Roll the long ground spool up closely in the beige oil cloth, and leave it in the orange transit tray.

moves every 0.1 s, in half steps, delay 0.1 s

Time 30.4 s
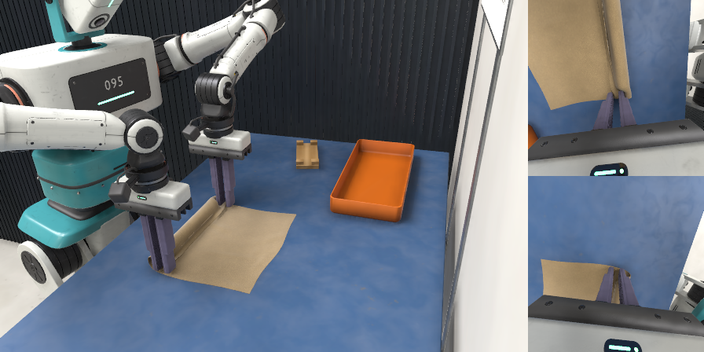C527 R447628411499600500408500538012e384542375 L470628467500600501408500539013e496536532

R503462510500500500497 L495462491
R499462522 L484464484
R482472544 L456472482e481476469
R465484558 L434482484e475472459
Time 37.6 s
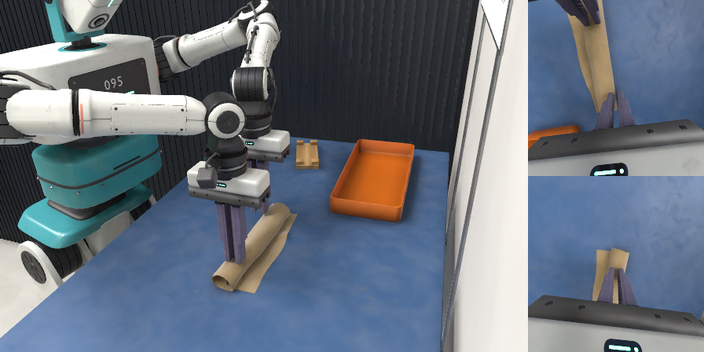C527 R480623408500600500408500538009e409545388 L490623447501600501408500538010e494539520

R463492515
R469506511e482490490
R492518502 L503500498
R525514492 L528502488
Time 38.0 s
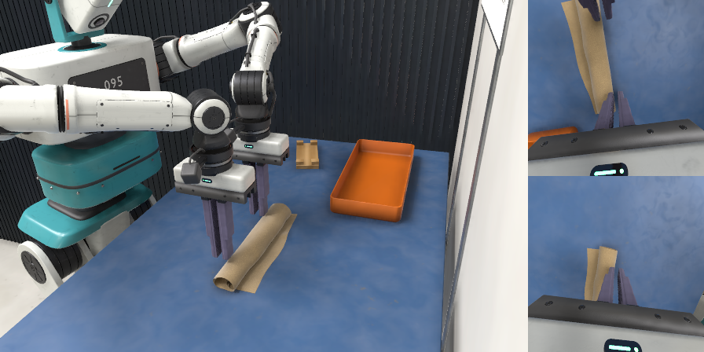C527 R474623410500600500408500538009e405542386 L490624448500600501408500538010e494540520

R549506480 L548502478
R557502478 L557502478
R550508479 L551502481
R531508486 L531498489
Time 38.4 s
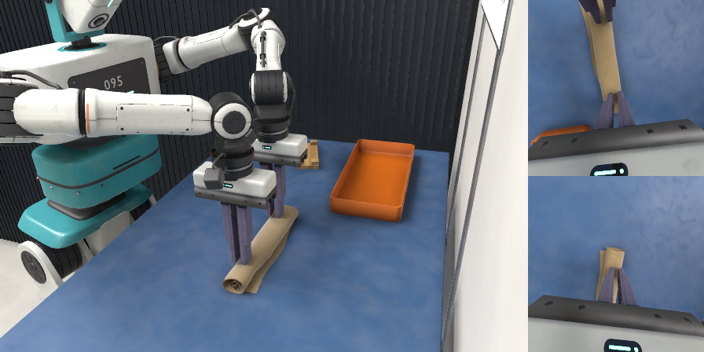C527 R484623406500600500408500539009e411545390 L500623443500600500408500538010e494543517

L505492497
R500508500 L477490509e498480508
L461492516
R497500502 L470506513
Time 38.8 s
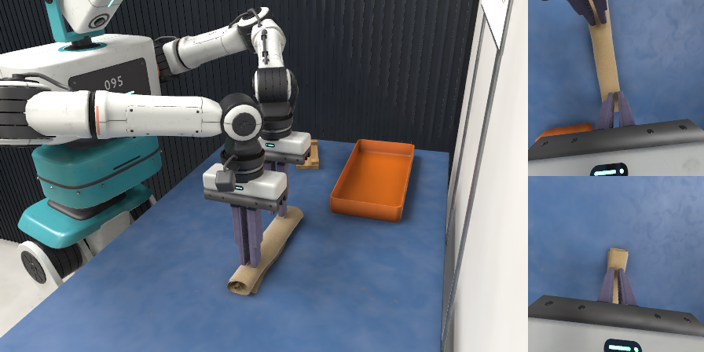C527 R487624405500600500408500539009e414547392 L499622444500600501408500539010e494542517

R491492505 L489518504
R474490511 L497516502
R461492516
R469506511
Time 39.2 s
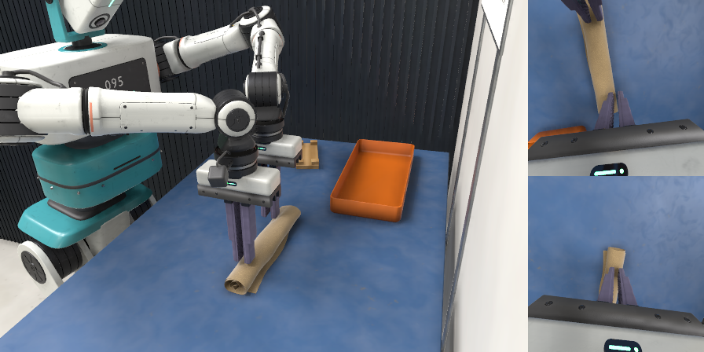C527 R483622407500600500408500538009e412545390 L496624445500600501408500539010e494542518

R492518502 L505500497
R524516490 L528502488
R549506480 L550502479
R557510478 L558506477
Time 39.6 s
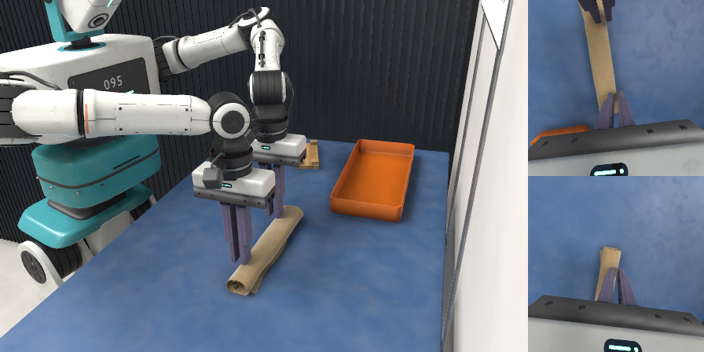C527 R484623406500600500408500539009e410545389 L499623443500600500408500538010e494543517

R552506478 L550506479
R531496489 L529498490
R511484496 L511486496e493490492
R497462495 L497474490
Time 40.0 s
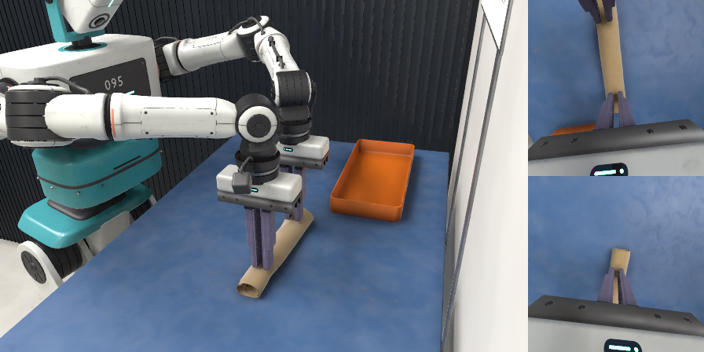C527 R492623403499600500408499538009e418549396 L508623440500600501408499538010e493547512

R487448489499500498540 L488470479499500498540
R466456471500500500540e464466475 L475480459500500500540
R444472454500500500540 L466492439500500500540
R434482444500500500540 L465498437500500500540
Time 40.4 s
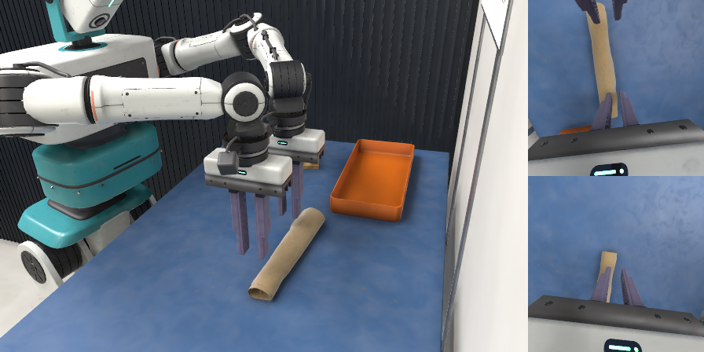C527 R485613397500600499408500538045e410542390 L503618431500600501408500539040e487545504

R432486445501500502524 L472498449500500500525
R438488451 L481500465
R444490454 L488502477
R457492463 L494500490
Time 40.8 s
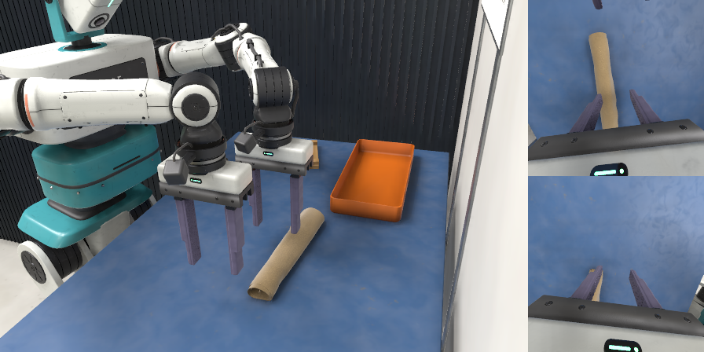C527 R473611387500600500408500538070e400541383 L499618423500600501408499539065e482548496

R469494476
R484498489 L500500500
R495500496
hold
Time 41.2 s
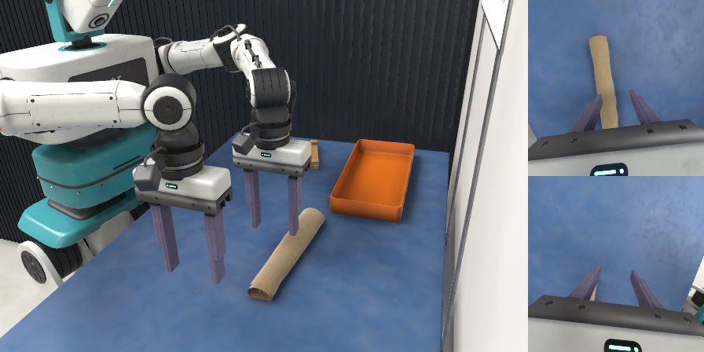C527 R467610382500600500408500538069e392540379 L498618423500600501408500538065e481548495

hold
R518504510500502500460 L514500508500502500460
R536510521500502500460 L528502520500502500460
R554516528500502500460 L544504530500502500460e518494526
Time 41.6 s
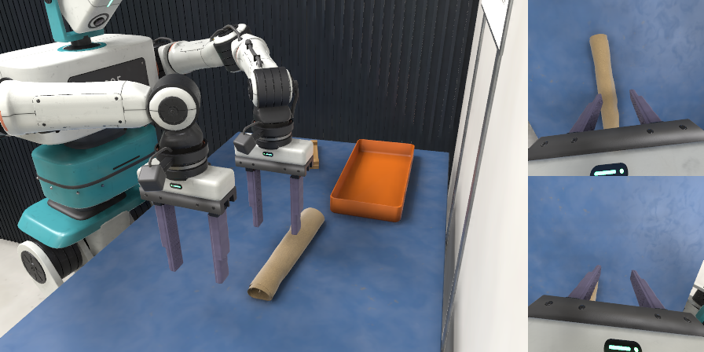C527 R470610383500600500408500539069e394541380 L500618424500600501408500539065e482548496

R564520534 L551504535500502500460
R572522538499502498460 L552504536500502500478
R575524539499502498469 L550506537500504500500
R572522538499502498500 L544504530
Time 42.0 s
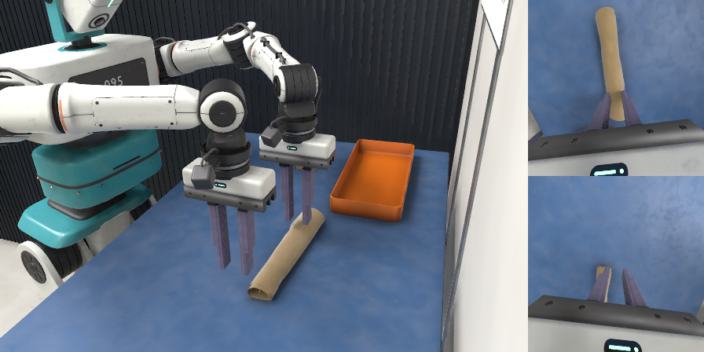C527 R484615391499600500409499541029e408544387 L511619431500600501409500541025e486548501

R567520534499502498500 L532506523
R556516527 L517522513
R543516521 L500536507
R522528510 L474528511e512494521
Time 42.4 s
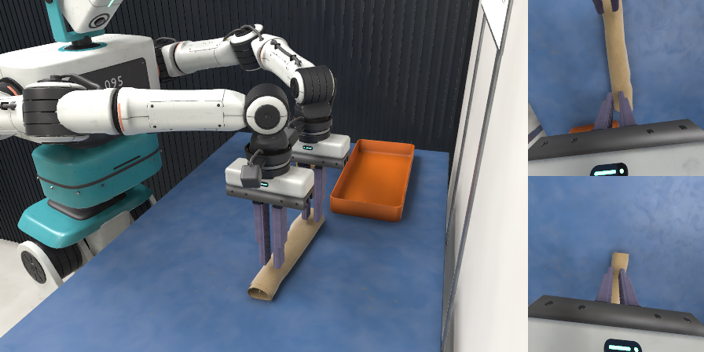C527 R498619398499600500409499542013e422550401 L517622436500600500409500542013e489550505

R500538504 L454508521e515474537
R476528510 L443506525
R457508519e460474452 L445504526
R446508523e452468452 L444506527
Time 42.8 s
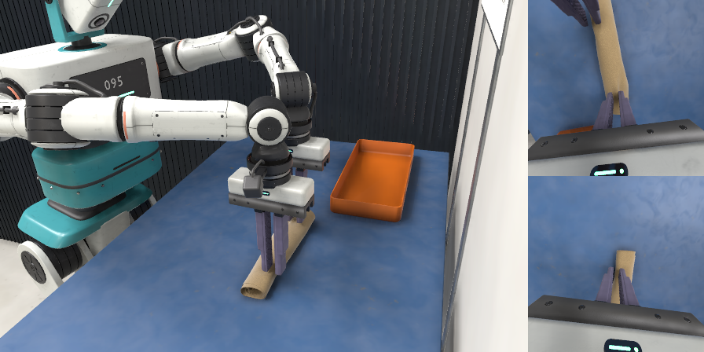C527 R496624401500600499409500541013e422552400 L507624440501600500409501542013e492546512

R443508525 L447506525
R443506525 L470494516
R444506524501500502497 L498476501
R467494515 L535476484
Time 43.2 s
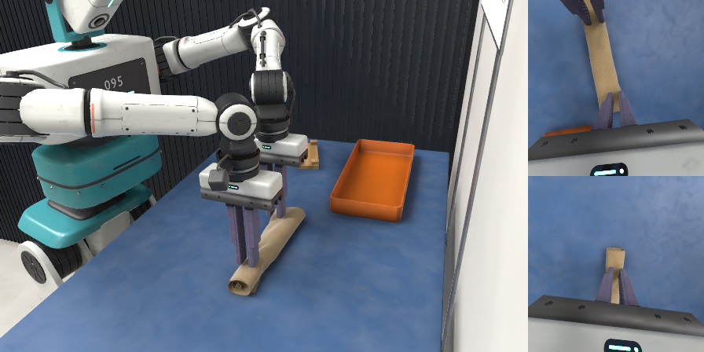C527 R484624406501600499409501541013e412545391 L499622444501600500409501542013e494543517

R496482500 L560488471
R535480484 L543514479e491518470
R559488474 L509530495
R543510481 L478524511
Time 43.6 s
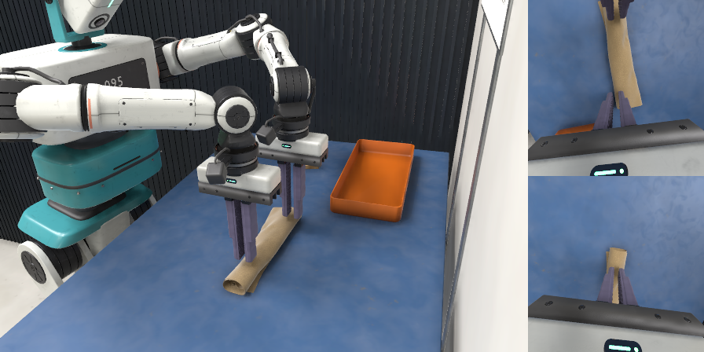C527 R487621405500600500409500542010e412544391 L507622440500600501409499542013e493545512

R510530497 L457508521
R477524509 L445508526
R455510518 L444506527e504480523
R447500525500500500503 L444504527e502480520
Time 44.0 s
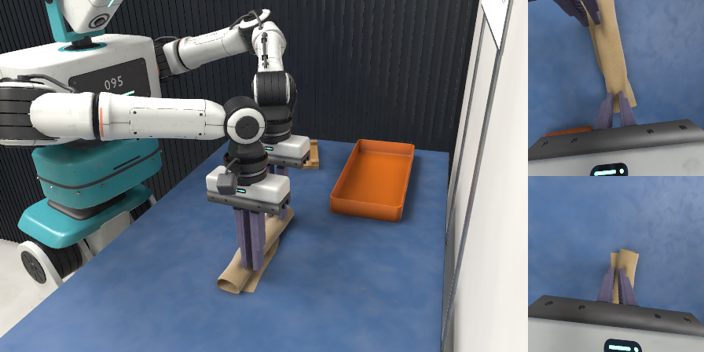C527 R487625405500600499409500542010e415547393 L498624444500600500409500542013e494544517

R444502527 L445504526e501484518
R443506525 L467494515
R448506522 L498482501
R468494512 L535478484
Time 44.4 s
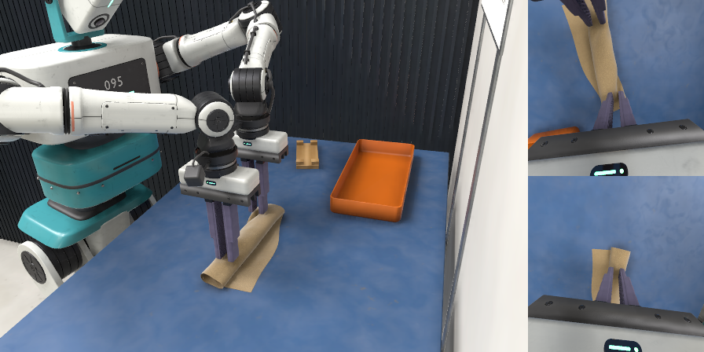C527 R475624411500600499409501541013e406543386 L490622448501600500409500542013e494539521

R497480499501500502497 L559488474
R536478483 L544512480
R561488473 L511532496
R543512481500500500503 L478526511e501496506
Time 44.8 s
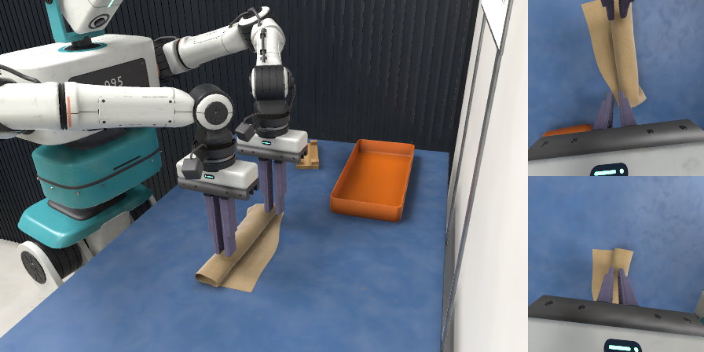C527 R477620409500600500409500542010e405542386 L498622444500600501409499542013e494542518

R510530497e510506505 L454508521
R476524510e487496489 L443498525
R457508521 L444500527
R447502525 L444504527
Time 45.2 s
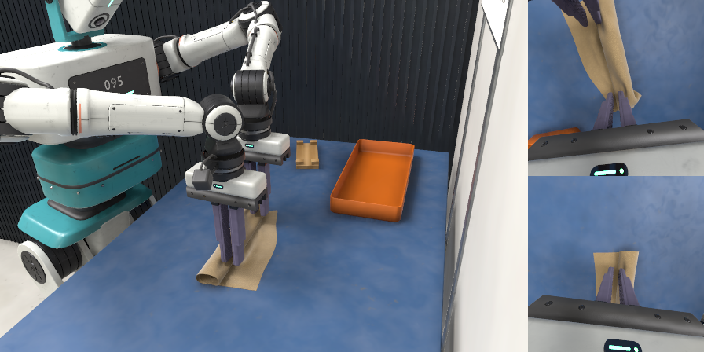C527 R477625409500600500409500542013e408544388 L489624448501600500409501542013e494540520

R444500524 L448508526
R443502525 L468508517
R447508525
R469506514
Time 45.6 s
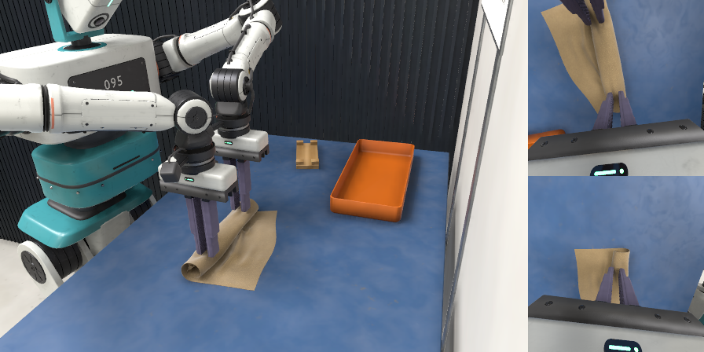C527 R465624415501600499409501542013e400541383 L480624452500600500409500542013e495537523

R490504503501500502497
R498504501501500502493
R498504501499500503493
R498504501499500503493
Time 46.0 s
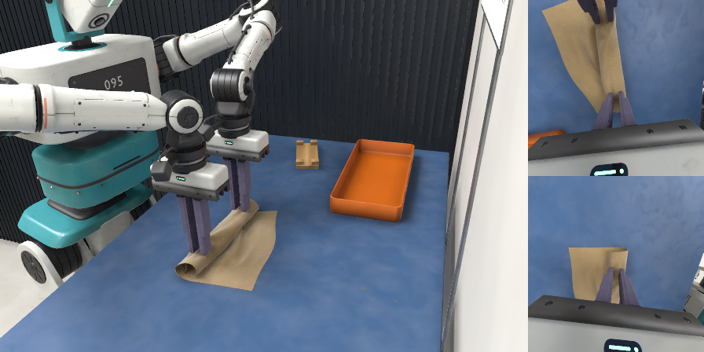C527 R463624416501600499409501542013e398540382 L480624452500600500409500542013e495537523

hold
R499506498501500502510
hold
hold
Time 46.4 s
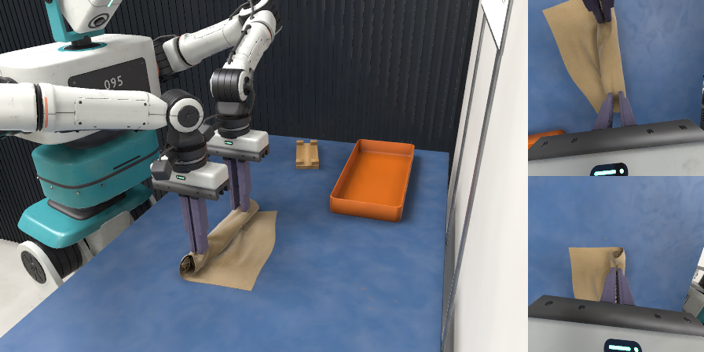C527 R463624416500600500409500542003e398540382 L480624452500600500409500542013e495537523

hold
hold
hold
hold
R489506504 L488504507
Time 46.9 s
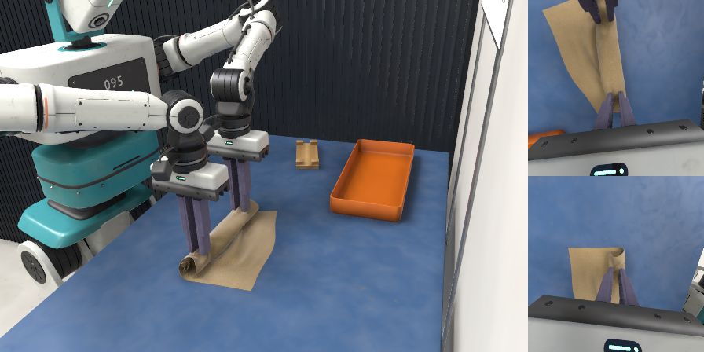C527 R463624416500600500409500542013e398540382 L480624452500600500409500542013e495537523

R476504510 L473504514
R467506515 L467506515
R470504513e486492497 L470506516
R484492508e491488501 L482496509e496488500
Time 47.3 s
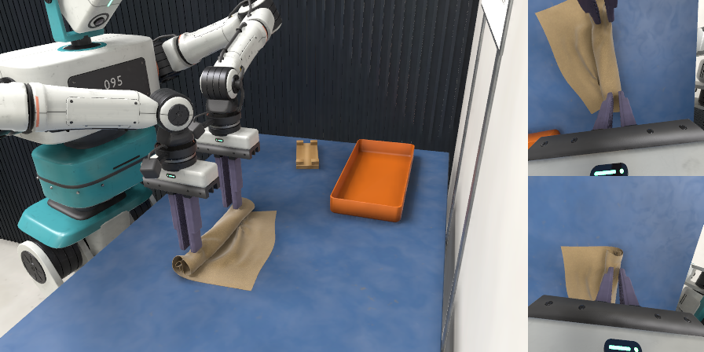C527 R458624418500600499409501542013e396540381 L475623455501600500409501542013e494536524

R500482500e497490502 L498484501
R523480488e511496507 L525482487
R541492483e522504510 L541492483
R531514486e521510508 L531514486
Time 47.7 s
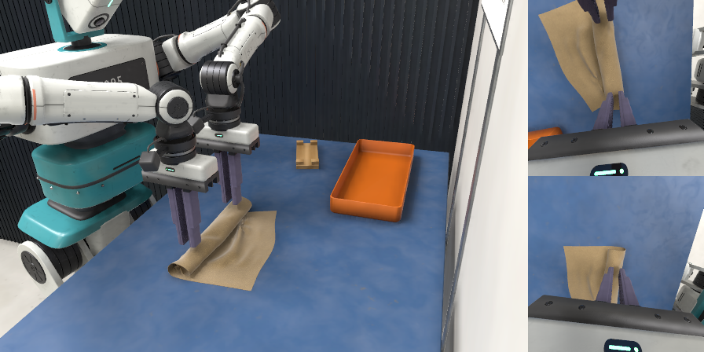C527 R460621417500600500409500542013e395538381 L477620454500600500409500542013e494534524

R510528494 L511528496
R490520503 L489520504
R477506512 L475508513
R470508513 L470508513
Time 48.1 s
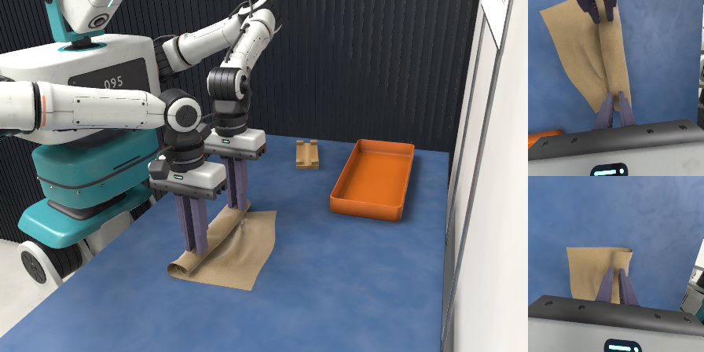C527 R461624417499600500409500542013e398540382 L478623453500600500409500542013e494537523

R469508514 L469508514
R467506515 L467508515
R465504516 L468504517
R466506513 L468504517e495488499
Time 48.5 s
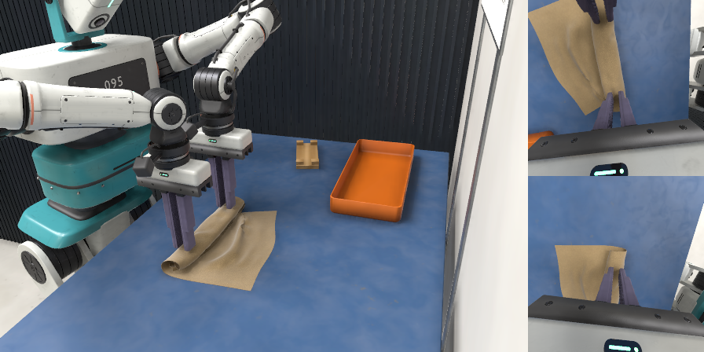C527 R454624420500600499409500542013e394539380 L471624456500600500409500542013e494536524

R474504511 L475504513
R485492507 L486492508
R500480500 L500480500
R522478489 L523478488
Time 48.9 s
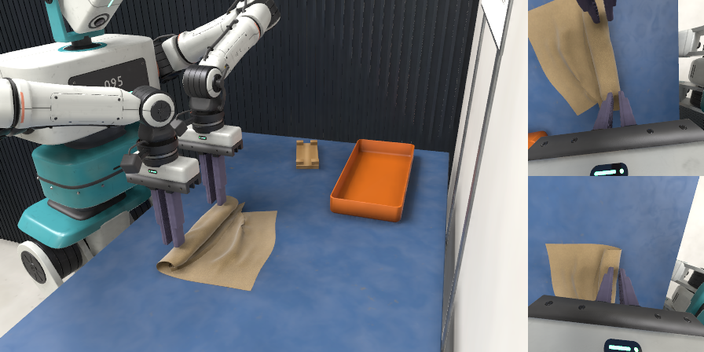C527 R450623422500600500409500542013e391538379 L467623459500600500409500542013e493533525

R538486482 L540486481
R530496487 L530494487
R511500496
L500500500
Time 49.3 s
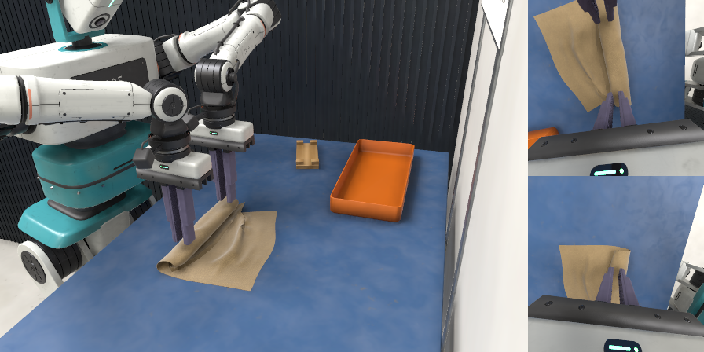C527 R456620419499600500409499542013e393538381 L473620456500600501409499542013e494534525

hold
hold
hold
R498518501 L498518501
R497532502e504506500 L497532502
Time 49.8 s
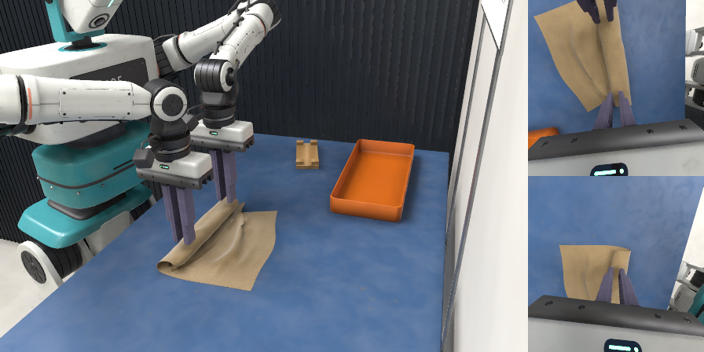C527 R456620419499600500409500542013e393538381 L472620456500600501409500542013e494534525

R485526507 L485524507
R474508511 L474508511e495490499
R466506513 L467506515
R469504514 L468506517
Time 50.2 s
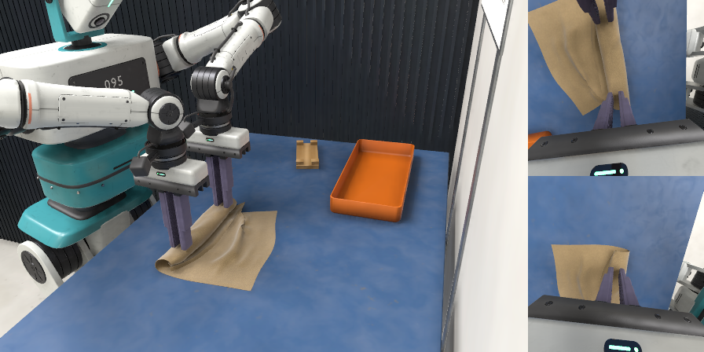C527 R451624421500600499409500542013e392538380 L468624458500600500409500542013e493534524

R467504515 L468502517
R465504516 L466504518
R467506515 L469506514
R472504512 L475502513
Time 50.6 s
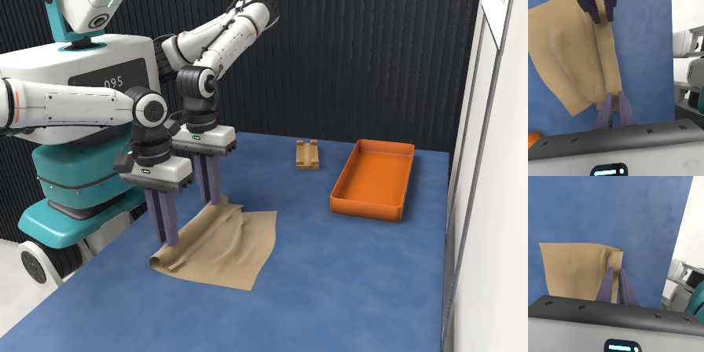C527 R445624424500600499409500542013e389537379 L462624461501600500409500542013e493533525

R484490508 L484490508
R500478500 L500476500
R523476488 L524474490
R542482480e515492510 L541484483e502498503
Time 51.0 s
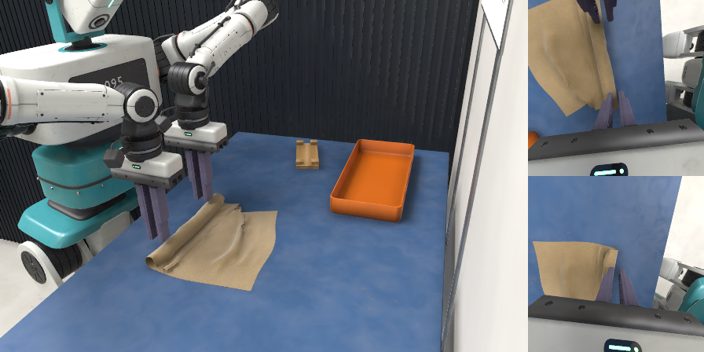C527 R442622425500600500409500542013e387536378 L459621462500600500409500542013e492531525

R531492486 L531494486
R511498496
hold
hold
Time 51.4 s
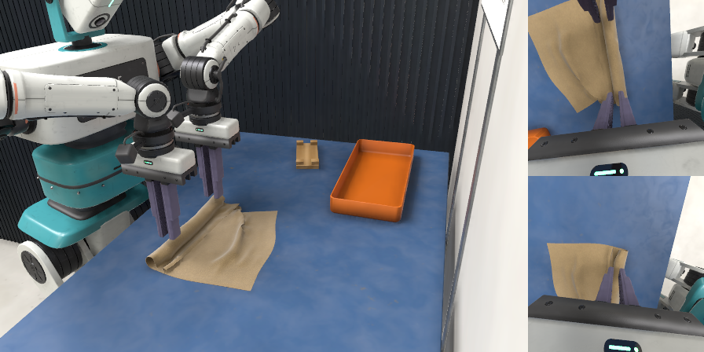C527 R448619423499600500409499542013e389535380 L465619459500600501409500542013e493531526

R501522495 L497520495
R501538490 L493538492
R489528497 L483530499
R473508509 L471510510
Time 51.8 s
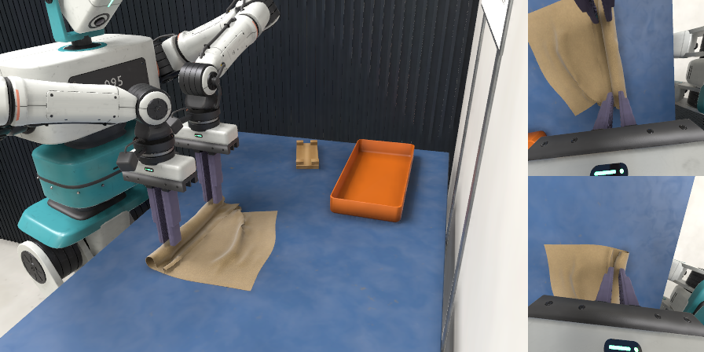C527 R448624422499600500409499542013e390537379 L464623459500600501409500542013e493533524

R464506514 L464504517
R464504514 L464502517
R463502515 L465504516
R467506515 L470504516e491488493
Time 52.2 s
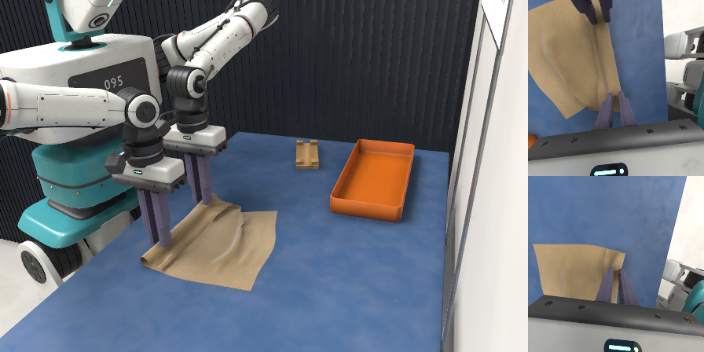C527 R442624424500600499409500542013e386537378 L457624461500600500409500542013e492532523

R482506509 L482490509
R492506502 L501476502
L533472489
L563480481
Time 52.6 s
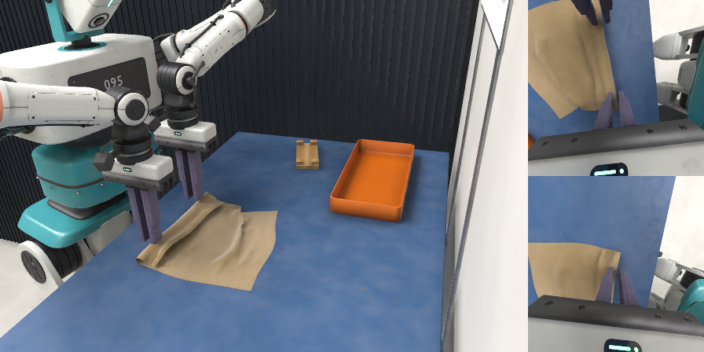C527 R438624426500600499409501542013e385537377 L454621463500600500409500542013e491529523

L585498475
L599514471e513526506
L604524471e512528500
L597530472e512532493
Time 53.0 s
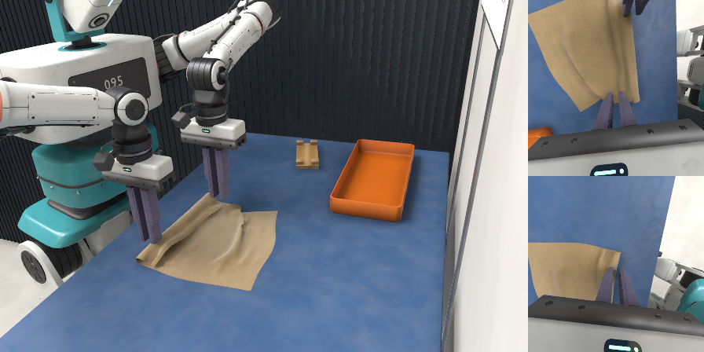C527 R438624426500600499409500542013e384537377 L471620458500600501409499542013e494534526

L580532478
L557532482
L532528488
L515522493
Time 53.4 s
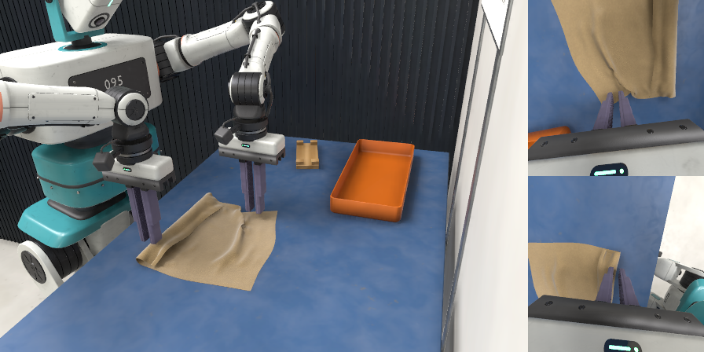C527 R438624426500600499409500542013e384537377 L489627453499600501409499542013e496541525

L505512497
hold
hold
hold
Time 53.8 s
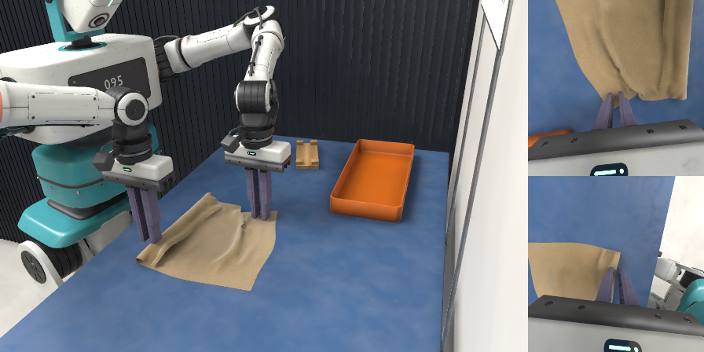C527 R438624426500600499409500542013e384537377 L491630452500600501409500542013e497543524

L500502500
L500504500
L502506499
L506508499
L512508497
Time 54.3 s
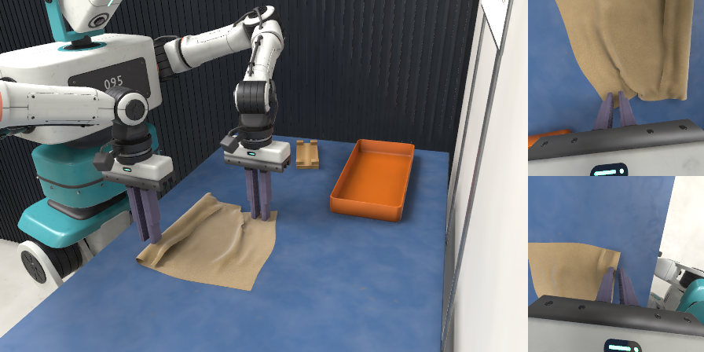C527 R437624426500600499409500542013e384537377 L491630452500600500409500542013e497543524

L522506494
L527506491
L531506489
L531506489
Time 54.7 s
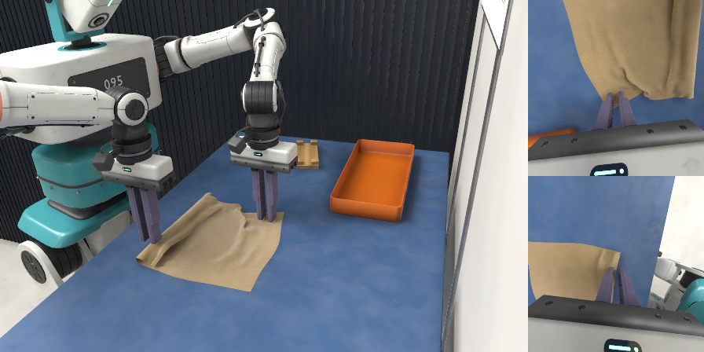C527 R437624426500600499409500542013e384537377 L495630451500600500409500542013e497544523

L529506490
L527506491
L521506492
L516506495
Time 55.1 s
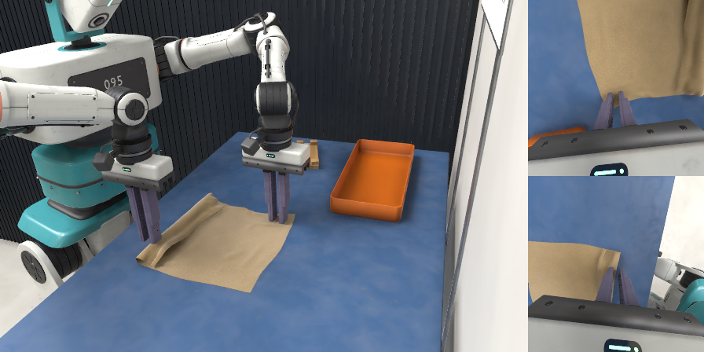C527 R437624426500600499409500542013e384537377 L501630448500600500409500542013e497547521

hold
hold
hold
hold
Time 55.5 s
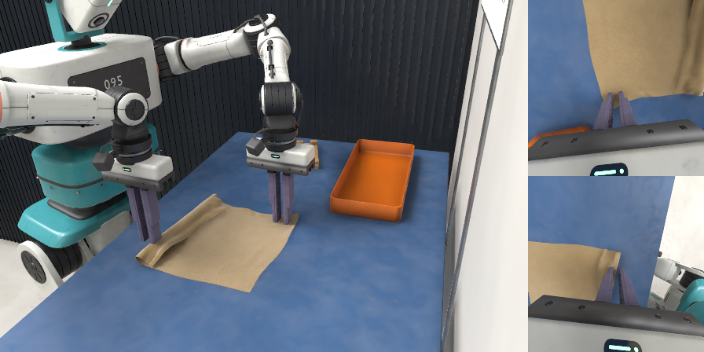C527 R437624426500600499409500542013e384537377 L502630448500600500409500542013e497547521

R502506499 L502492499
L497476499502500499537
L480462502
R499506498 L458460509
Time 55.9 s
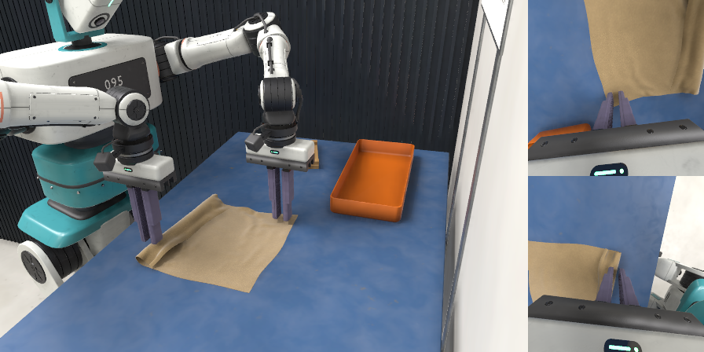C527 R438624426500600499409500542013e385537377 L501627448500600501409500542013e496546521

R503506498 L436472517e495468519
R505504497 L420486522e494468517
R502496499 L414494524e494472513
R502488499500500500537 L413494522
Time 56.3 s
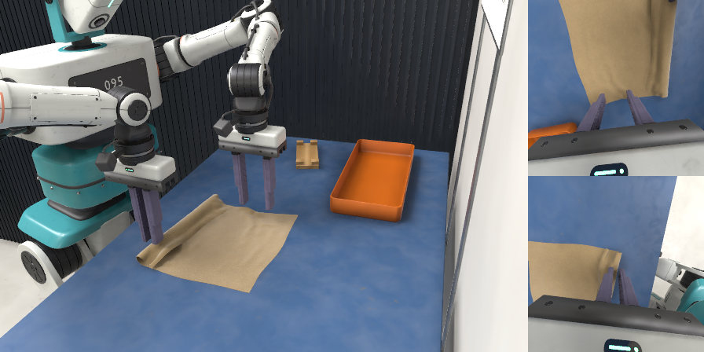C527 R439624426500600500409500542013e385537377 L487621452501600501409501542050e495539524

R504482495 L412494525
R505482492 L416494523
R506486494 L430496519
R506492494 L444496515e492486495
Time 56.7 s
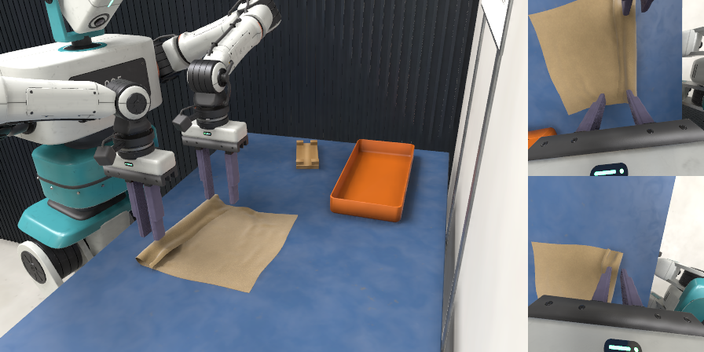C527 R439620425500600500409500542032e384536377 L468620457501600501409501542050e494535524

L461498512e492486495
L474500507
L488500503
L496500500498498501500
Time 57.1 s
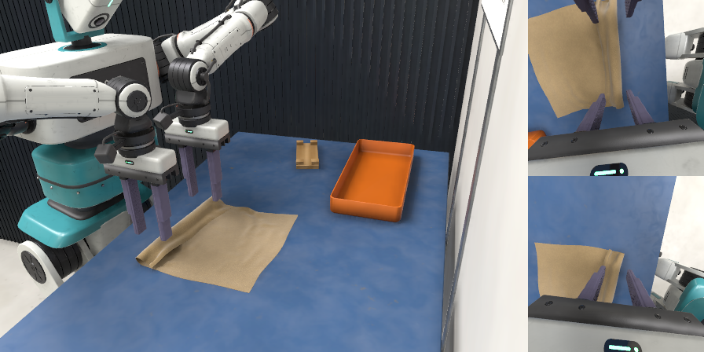C527 R440620424500600500409500542050e384536377 L460620459501600501409500542050e492532523

hold
L501500502500500500500
R500504500 L501504502500502500500
R502520499500508500500e507500503 L502522499500508500500
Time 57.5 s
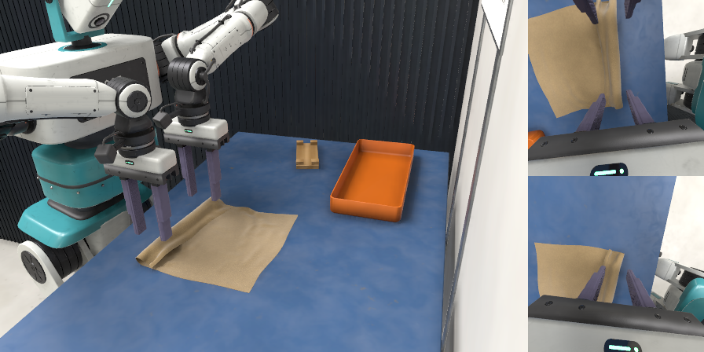C527 R440620424500600500409500542050e384536377 L460620459501600500409501541050e492532524

R504536500500514500500 L502540499500514500500
R503536498500510500500 L502540499500510500500
R500528500 L500530500
R498518501 L500518500
